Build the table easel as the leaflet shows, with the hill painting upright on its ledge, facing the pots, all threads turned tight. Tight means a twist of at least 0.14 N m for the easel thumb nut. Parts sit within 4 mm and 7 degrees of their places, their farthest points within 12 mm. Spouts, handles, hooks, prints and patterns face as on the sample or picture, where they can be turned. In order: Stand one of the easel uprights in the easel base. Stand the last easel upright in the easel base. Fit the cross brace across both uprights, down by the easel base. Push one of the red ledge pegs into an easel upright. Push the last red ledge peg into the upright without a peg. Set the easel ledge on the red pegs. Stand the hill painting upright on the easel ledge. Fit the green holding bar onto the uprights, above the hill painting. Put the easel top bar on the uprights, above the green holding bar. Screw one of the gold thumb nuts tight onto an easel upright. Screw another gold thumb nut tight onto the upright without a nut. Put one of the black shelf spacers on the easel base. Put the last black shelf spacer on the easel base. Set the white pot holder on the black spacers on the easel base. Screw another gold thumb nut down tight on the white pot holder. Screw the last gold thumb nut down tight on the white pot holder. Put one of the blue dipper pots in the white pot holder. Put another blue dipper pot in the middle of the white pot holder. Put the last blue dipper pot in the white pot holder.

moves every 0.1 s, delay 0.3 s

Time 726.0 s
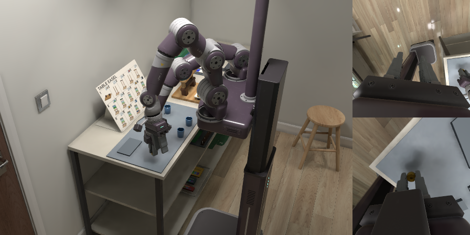C534 R476817633501600500440500580021e510700646 L489744548519596482442526577040e511628573

R501488501
R501477501
R501475501
R502479501
R502487500
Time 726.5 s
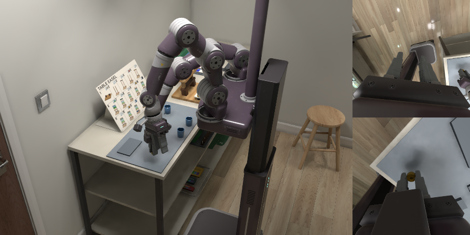C534 R476814633500600500440500580021e510696647 L489744548519596482442526577040e511628573

R501495500
hold
hold
hold
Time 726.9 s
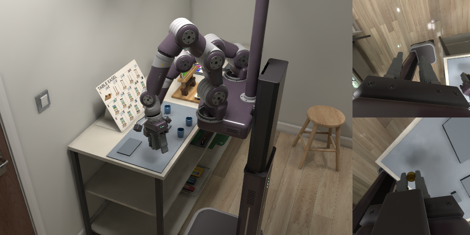C534 R476807633500600500440500580021e511691647 L489744548519596482442526577040e511628573

B499494500
B497483500
B494471500
B491460499
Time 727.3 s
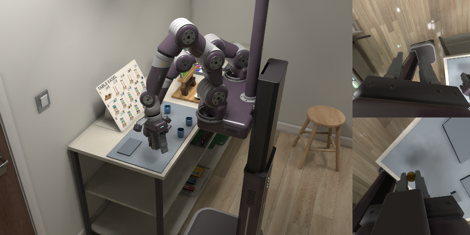C534 R476807633501600500440500580021e511691647 L489744548519596482442526577040e512628574

B489450499
B488443500
B488438500
B487436499
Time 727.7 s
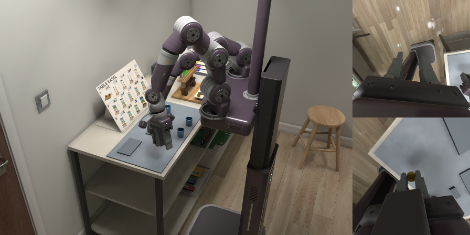C534 R484807645501600500440500580021e521690661 L497744560519596482442526577040e522628588

B487437499
B488440499
B489444499
B490451499
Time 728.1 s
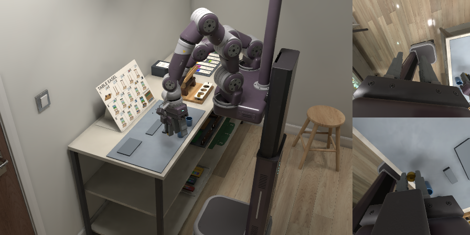C534 R500807667501600500441500580021e537691683 L513744583519596482442526577040e537628610

B492460500
B494471500
B496484500
hold
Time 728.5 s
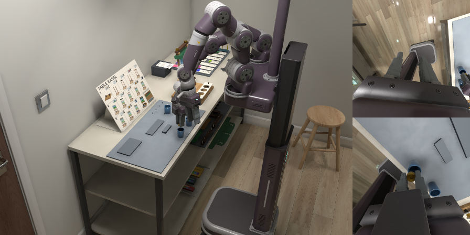C534 R514807687500600500441500581021e549691701 L526744602519596481442526577040e550628628

hold
hold
hold
hold
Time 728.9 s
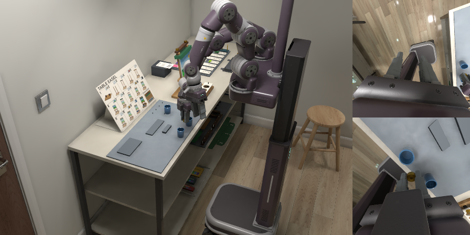C534 R518807692500600500441501581021e552691705 L530743608519596481442526577040e552628631

hold
hold
hold
hold
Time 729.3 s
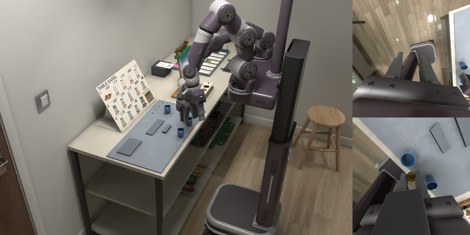C534 R517807691501600500441500581021e552691705 L530744607519596482442526577040e552628631

hold
R505499513500497500500
R510500527500494500500
R513500540500492501500
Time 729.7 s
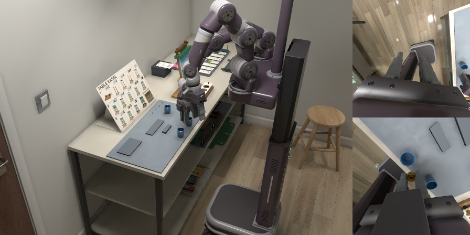C534 R517807691501600500441500581021e552691705 L530744606519596482442526577040e552628631

R516501548500490500500
R518501552500489500500
R518501553501488500500
R518500554501488500500
